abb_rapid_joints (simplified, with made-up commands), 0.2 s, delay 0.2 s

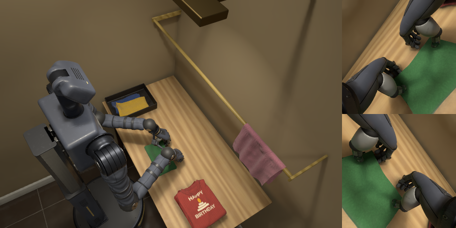R joints -4 15 -13 105 11 -70 6, 432 -196 826, -17 -4 -98, 97 18 -18, 37, tips 15 21 124, 21 73 125, 4 73 125, -13 73 121, -27 75 109. L joints 17 -1 -46 84 3 -70 18, 449 -63 828, -15 8 -99, -86 48 17, 37, tips 15 -21 124, 21 -73 125, 4 -73 125, -13 -73 122, -28 -75 109. Torso joints 837. Base. Camera -45 -696 2248, 39 44 -81, 79 -61 4
T_ROB_R: MoveAbsJ [-3.8,14.6,-13.0,104.5,10.6,-70.4,5.5], v10, fine, tool0;
T_ROB_R: g_MoveTo 36.5;
T_ROB_R: Set_thumb [14.6,21.1,124.2];
T_ROB_R: Set_index [21.3,72.5,125.0];
T_ROB_R: Set_middle [3.7,72.8,125.0];
T_ROB_R: Set_ring [-12.7,73.5,121.5];
T_ROB_R: Set_little [-27.5,75.4,109.3];
T_ROB_L: MoveAbsJ [16.6,-0.8,-46.1,83.9,3.2,-69.8,18.1], v10, fine, tool0;
T_ROB_L: g_MoveTo 37.1;
T_ROB_L: Set_thumb [15.1,-20.8,124.4];
T_ROB_L: Set_index [21.1,-73.0,125.3];
T_ROB_L: Set_middle [4.0,-72.8,125.4];
T_ROB_L: Set_ring [-12.9,-73.4,121.6];
T_ROB_L: Set_little [-27.8,-75.2,109.5];
Set_torso [837.4];
Set_base [0.0,0.0,0.0];

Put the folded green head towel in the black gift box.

T_ROB_R: MoveAbsJ [-3.0,14.8,-12.8,107.0,11.0,-73.5,5.8], v80, fine, tool0;
T_ROB_R: g_MoveTo 40.3;
T_ROB_R: Set_thumb [14.6,19.1,124.3];
T_ROB_R: Set_index [21.3,74.6,125.0];
T_ROB_R: Set_middle [3.7,74.6,125.0];
T_ROB_R: Set_ring [-12.6,75.1,121.5];
T_ROB_R: Set_little [-27.5,77.1,109.3];
T_ROB_L: MoveAbsJ [17.3,-1.1,-45.7,86.0,3.6,-72.6,17.9], v80, fine, tool0;
T_ROB_L: g_MoveTo 40.0;
T_ROB_L: Set_thumb [15.1,-19.1,124.4];
T_ROB_L: Set_index [21.1,-73.3,125.3];
T_ROB_L: Set_middle [4.1,-74.2,125.4];
T_ROB_L: Set_ring [-12.9,-73.7,121.6];
T_ROB_L: Set_little [-27.7,-76.5,109.5];
Set_base [0.1,0.0,0.0];
